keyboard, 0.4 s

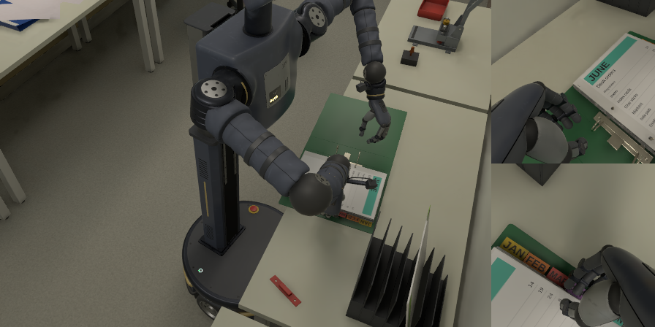R 290 1187 925, 26 76 59, -29 65 -70, 13, tips 15 33 124, 21 61 125, 4 61 126, -13 62 122, -27 64 109. L 420 1134 1184, -36 93 -10, -68 -19 71, 20, tips 15 -29 124, 21 -65 125, 4 -64 126, -13 -65 121, -28 -67 109. Base. Camera 1990, 0 73 68, 100 0 0

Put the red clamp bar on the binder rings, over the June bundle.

R> a32 r35 s50 k1 e2 j1 x1
